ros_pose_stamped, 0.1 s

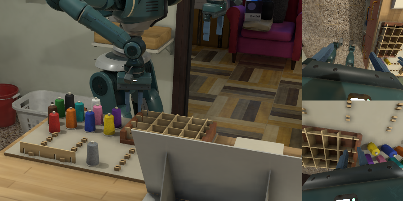R 316 -482 133, 0 0 -100, -84 -55 0, 28. L 410 -75 323, 0 0 -100, 0 -100 0, 110. Base. Camera 1154 -1819 772, -47 81 -36, 86 51 3
right_pose: {position: {x: 0.3155, y: -0.4820, z: 0.1328}, orientation: {x: 0.879, y: -0.477, z: -0.001, w: 0.001}}
right_gripper: {position: 0.0282}
left_pose: {position: {x: 0.4099, y: -0.0752, z: 0.3234}, orientation: {x: 1.000, y: 0.001, z: 0.000, w: 0.000}}
left_gripper: {position: 0.1100}
base: {forward: 0.0000, left: 0.0000, turn_left: 0.000}

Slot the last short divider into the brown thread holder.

right_pose: {position: {x: 0.2937, y: -0.5213, z: 0.1328}, orientation: {x: 0.916, y: -0.402, z: -0.001, w: 0.001}}
left_pose: {position: {x: 0.4099, y: -0.0754, z: 0.3235}, orientation: {x: 1.000, y: 0.001, z: 0.000, w: 0.000}}
